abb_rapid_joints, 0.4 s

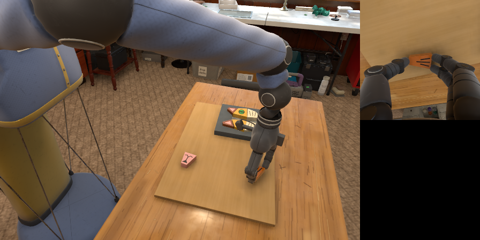R joints 105 15 -122 79 -64 19 82, 899 -58 816, 1 0 -100, 31 95 1, 52, tips 0 -38 176, 15 37 178, -15 37 178. Torso joints 607. Base. Camera 832 -646 1393, -24 78 -58, 96 29 0
MoveAbsJ [104.7,14.8,-122.3,78.6,-64.3,18.7,82.0], vmax, fine, tool0;
g_MoveTo 52.0;
Set_thumb [0.0,-37.6,176.3];
Set_index [15.2,36.8,177.6];
Set_middle [-15.2,37.1,177.6];
Set_torso [607.5];
Set_base [0.0,0.0,0.0];

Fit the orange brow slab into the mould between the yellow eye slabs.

MoveAbsJ [107.5,12.8,-123.0,79.4,-64.2,21.3,75.4], vmax, fine, tool0;
g_MoveTo 37.3;
Set_thumb [0.0,-28.2,174.2];
Set_index [15.2,28.5,176.0];
Set_middle [-15.2,29.7,176.3];
Set_base [-0.1,0.0,0.0];
